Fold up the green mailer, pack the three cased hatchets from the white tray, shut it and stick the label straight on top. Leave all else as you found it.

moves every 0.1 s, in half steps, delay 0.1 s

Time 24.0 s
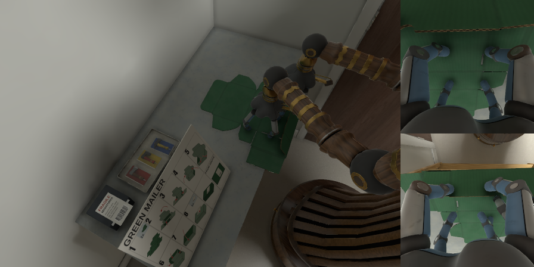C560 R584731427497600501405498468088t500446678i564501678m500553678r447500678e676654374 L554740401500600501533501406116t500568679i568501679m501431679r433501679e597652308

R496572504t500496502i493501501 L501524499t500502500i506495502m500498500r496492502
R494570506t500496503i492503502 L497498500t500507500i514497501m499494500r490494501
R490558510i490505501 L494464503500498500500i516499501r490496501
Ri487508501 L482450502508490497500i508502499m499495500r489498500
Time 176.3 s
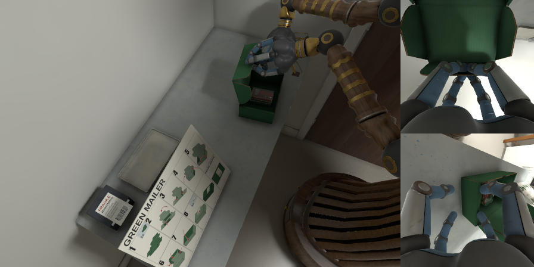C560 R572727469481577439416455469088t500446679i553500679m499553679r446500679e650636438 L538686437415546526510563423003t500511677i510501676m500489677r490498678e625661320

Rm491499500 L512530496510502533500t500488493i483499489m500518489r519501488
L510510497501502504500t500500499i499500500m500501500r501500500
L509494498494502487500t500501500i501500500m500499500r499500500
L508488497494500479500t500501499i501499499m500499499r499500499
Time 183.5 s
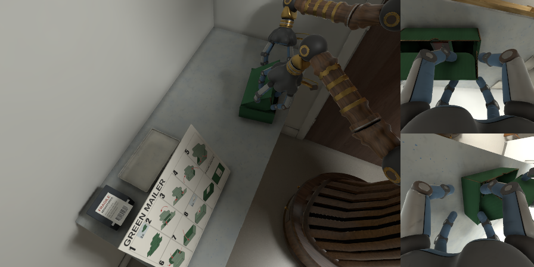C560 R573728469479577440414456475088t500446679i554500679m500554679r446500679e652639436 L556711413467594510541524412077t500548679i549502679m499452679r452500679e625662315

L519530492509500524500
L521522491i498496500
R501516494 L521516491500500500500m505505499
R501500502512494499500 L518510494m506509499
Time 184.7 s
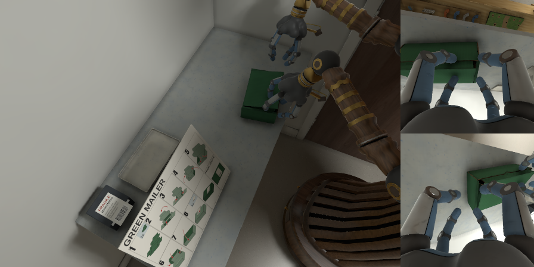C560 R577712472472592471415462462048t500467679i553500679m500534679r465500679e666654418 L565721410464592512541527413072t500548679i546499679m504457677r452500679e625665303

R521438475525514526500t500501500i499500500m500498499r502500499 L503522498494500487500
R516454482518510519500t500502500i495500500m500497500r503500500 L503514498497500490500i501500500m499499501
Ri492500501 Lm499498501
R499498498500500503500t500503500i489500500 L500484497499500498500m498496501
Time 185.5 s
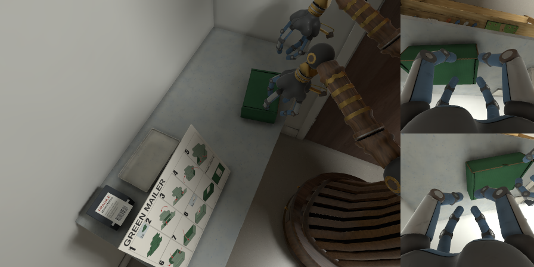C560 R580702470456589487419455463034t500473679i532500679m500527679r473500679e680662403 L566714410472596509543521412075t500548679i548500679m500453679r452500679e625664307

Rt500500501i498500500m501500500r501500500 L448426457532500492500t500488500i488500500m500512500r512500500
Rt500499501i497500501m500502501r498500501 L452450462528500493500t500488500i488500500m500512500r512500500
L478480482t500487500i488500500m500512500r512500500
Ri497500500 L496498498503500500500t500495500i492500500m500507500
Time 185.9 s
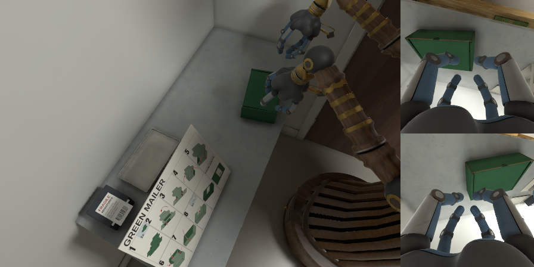C560 R580702469456589487419455462033t500474679i528500679m500526679r474500679e680662403 L558703404476594525544533417047t500533679i535500679m500466679r465500679e622665297

Rm500501500 Lt500494497i491500496m500509496r509500496
Lt500498500i499500500m500502500r502500500
Lt500499500i499500500m500501500r501500500
R501498494 Lt500492497i488500495m500512495r513500495
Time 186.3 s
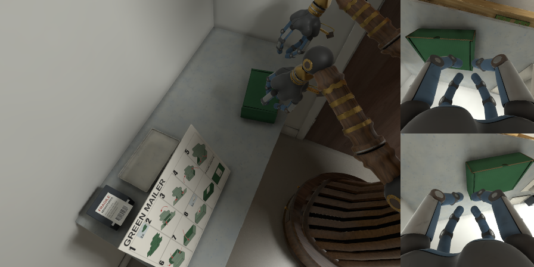C560 R580702470456589487419455463034t500474679i527500679m500527679r473500679e680662404 L559703405476594525544534417037t500528678i529500678m500472678r471500678e622665297

R498498494 L501498494t500500501i501500501m500500501r500500501
L502498496t500501500i501500500m500499500r499500500
Lt500493497i490500496m500510496r509500496
Lt500500501i500500502m500498502r499500502
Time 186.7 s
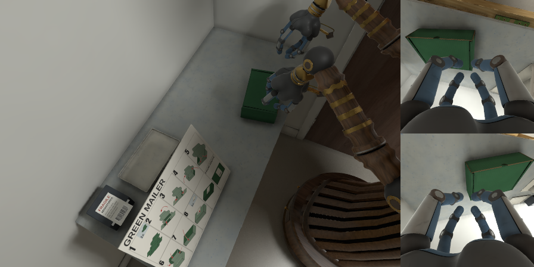C560 R579702469456589487419455462034t500474679i527500679m500527679r473500679e680662403 L559703404476594525544534417029t500525677i525500676m500476677r476500677e622665297

Lt500495498i493500497m500507497r507500497
Lt500505503i506500504m500493504r494500504 B500502499
Lm500495502r495500502 B499508497
B497517493
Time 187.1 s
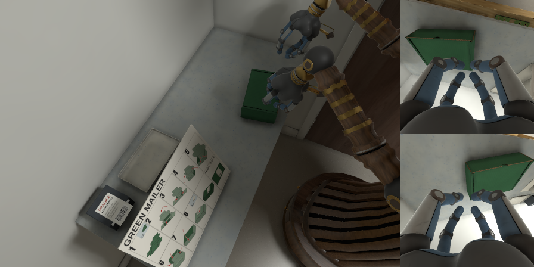C560 R580702469456589487419455463034t500474679i527500679m500527679r473500679e680662403 L559703404476594525543534416027t500524678i523500677m500478677r477500677e622665297

B496528488
Li501500500 B495538483
R498496491 B495547480
B494554477
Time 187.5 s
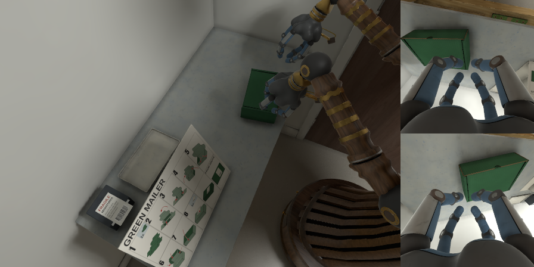C560 R579702461456589489417455466034t500474679i527500679m500527679r473500679e677662393 L555703397477594526540534415034t500527679i526500679m500474679r473500679e615665289

B493559474
B493562472
B493565472
B493565472
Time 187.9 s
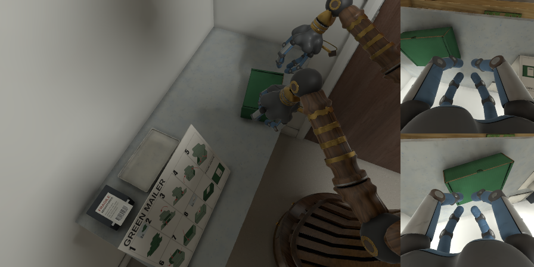C560 R576702446455589493415455473034t500474679i527500679m500527679r473500679e669662371 L547703384479594528533534412034t500527679i527500679m500473679r473500679e599665272

B493564472
B493561473
B493557475
B494551478
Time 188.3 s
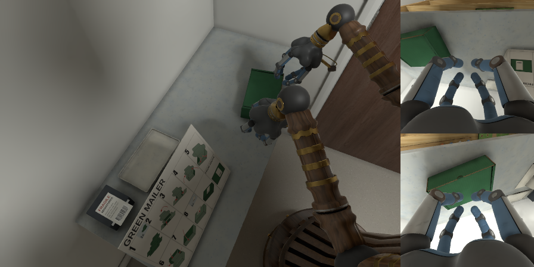C560 R572702430455589497413455480034t500474679i527500679m500527679r473500679e658662348 L538703371482594530525534409034t500527679i527500679m500473679r473500679e580665255

B495543481
B496534485
B497525489
B498515493
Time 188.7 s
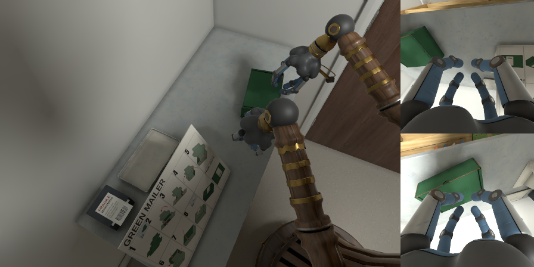C560 R568702420455589499412455485034t500474679i527500679m500527679r473500679e649662332 L531703363484594531521534408034t500527679i527500679m500473679r473500679e566665244

hold
hold
Rt500501500i499500500m500499500r501500500 L495488466510480493500t500501500i501500500m500499500r499500500 B500500500
Rt500505500i493500500m500493500r507500500 L480478429522460487500t500506500i507500500m500493500r494500500
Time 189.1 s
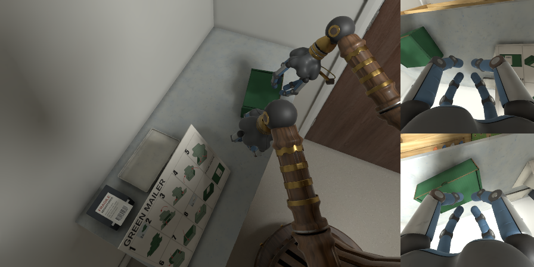C560 R568702420455589499412455486034t500474679i527500679m500527679r473500679e648662330 L531703362484593532522535409034t500527679i527500679m500473679r473500679e563665243

Ri490500500m500490500r510500500 L466474401527454483500t500512500i512500500m500488500r488500500
Rt500505500i495500500m500495500r505500500 L460474389527454480500
Rt500505500i495500500m500494500r506500500 L458474385527454477500
Rt500502499i497500499m500497499r503500499 L456476388528456476500
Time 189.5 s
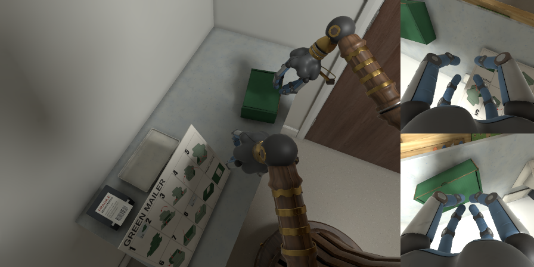C560 R568702419455589499412455485021t500479679i519500679m500519679r481500679e648662329 L523697341482588543556545431055t500538679i537500679m500463679r463500679e554664216

Rt500509495i485500492m500485492r515500492 L454478390526456475500e496456356
Rt500502499i497500498m500497498r503500498 L452480390527456473500e515448362
Rt500508497i490500495m500489495r511500495 L449482391527458473500e535444372
Rt500508496i488501493m500488493r512500493 L446486391527460470500e551442386
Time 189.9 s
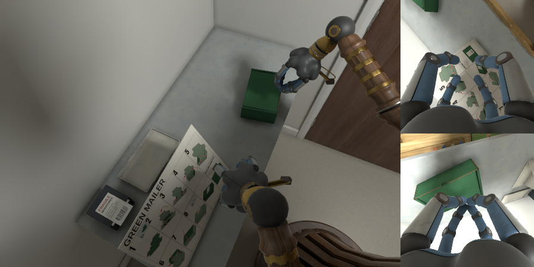C560 R568702419455589499412455486008t500485677i512500676m500512676r488500676e647662329 L513692318483582555583542464058t500539679i539500679m500461679r461500679e553655184

Rt500512493i482500489m500482489r518500489 L443488391527460470500e557440403
Rt500497502i506501503m500505503r494501503 L438490392527460470500
Rt500496503 L435494396526462467500
Ri506500503m500506503r494500503 L433496399528464466500
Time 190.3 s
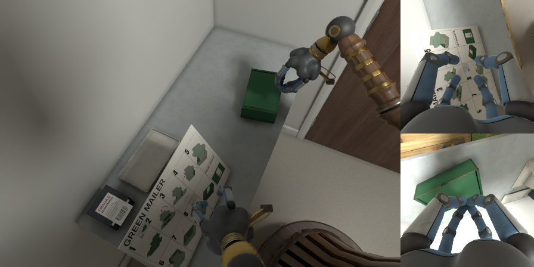C560 R568702419455589499412455486009t500485678i513500677m500514678r487500677e647662330 L498689292483572567598521503058t500539679i539500679m500461679r461500679e568639158

Ri503500502m500503501r497500502 L431498402526466465500e523454452
Rr499500501 L428500402527466463500e511462461
L425502406527468463500
L423504409526468462500
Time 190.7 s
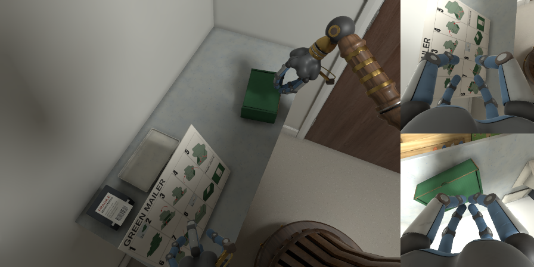C560 R568702419455589499412455486013t500484679i517500679m500516679r484500679e647662330 L484689273483564575596494527058t500539679i539500679m500461679r461500679e572632151

L419508414527470460500
L417512417528472458500
L412512423526472457500e463520517
L409516428526474457500e447518518
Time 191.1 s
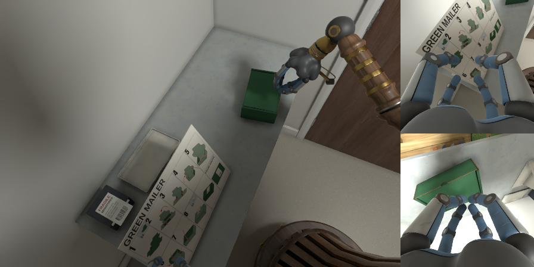C560 R568702419455589499412455486014t500484679i517500679m500516679r484500679e647662330 L465691254484553583580458542058t500539679i539500679m500461679r461500679e570632151

L405520437525476456500
L401522445525478456500
L404526465522480459500e413526541
L410528481518482461500
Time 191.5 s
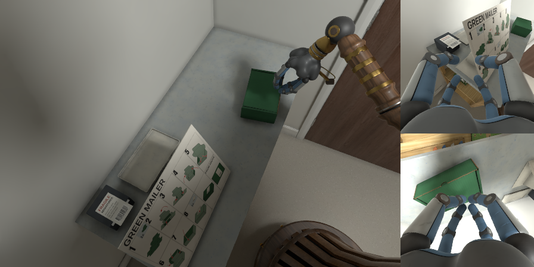C560 R568702419455589499412455486014t500484679i517500679m500516679r484500679e647662330 L443695241485540590553426542058t500539679i539500679m500461679r461500679e554637156

L418528500517484463500
L426526523516486465500
L432528542516486465500t500498500i499500500m500501500r501500500
L443528567518486461500t500497499i496500499m500503499r503500499
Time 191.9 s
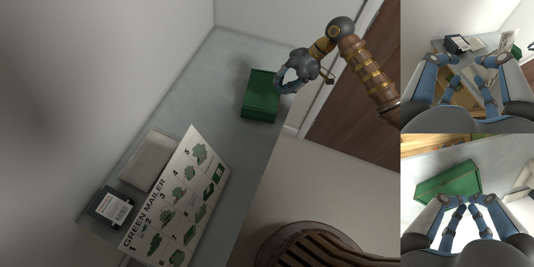C560 R568702419455589499412455486014t500484679i517500679m500516679r484500679e647662330 L425701242486531594524409534058t500539679i539500679m500461679r461500679e533639165

L456526594520488455500t500499500i499500500m500501500r501500500
L472522609515492466500i499500500m500501500r501500500
L488514608
L501508597
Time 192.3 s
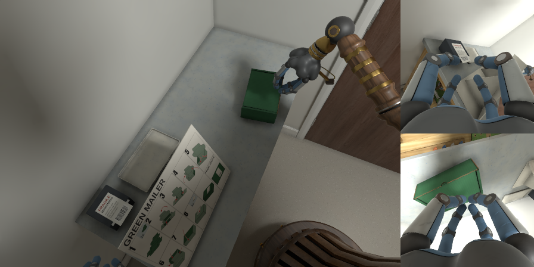C560 R568702419455589499412455486014t500484679i517500679m500516679r484500679e647662330 L415706265487522597497402522055t500537679i537500679m500463679r463500679e515642182

L508504588499498502500
L510500572t500499500
L510500557
L507500535
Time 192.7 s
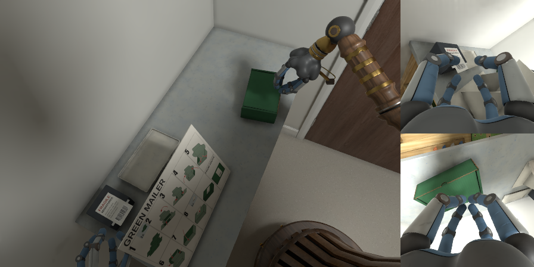C560 R568702419455589499412455486014t500484679i517500679m500516679r484500679e648662329 L415707279486522597497402522054t500537679i537500679m500463679r463500679e515644186

L505498514
hold
hold
hold
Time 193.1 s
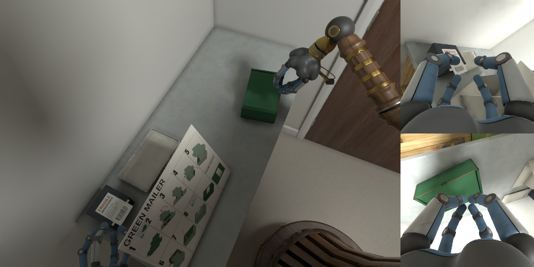C560 R568702419455589499412455486014t500484679i517500679m500516679r484500679e648662329 L416707283486522596497403522054t500536679i537500679m500463679r463500679e515645188

hold
L503498502
R505500504 L505496504
hold
hold
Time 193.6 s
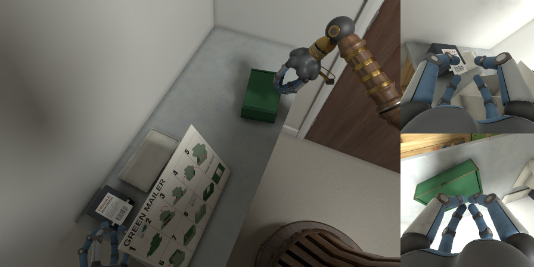C560 R568702420455589499412455486014t500484679i517500679m500516679r484500679e647662330 L416707283486522596497403522054t500536679i537500679m500463679r463500679e515645188

hold
L509528512
L512556524
L512562531
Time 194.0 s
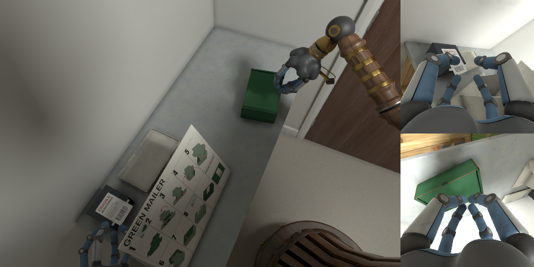C560 R568702420455589499412455486014t500484679i517500679m500516679r484500679e647662330 L416710284486522596497403522054t500536679i537500679m500463679r463500679e515645189

L508548530
L504528532497498500500
L501508533
L501500533
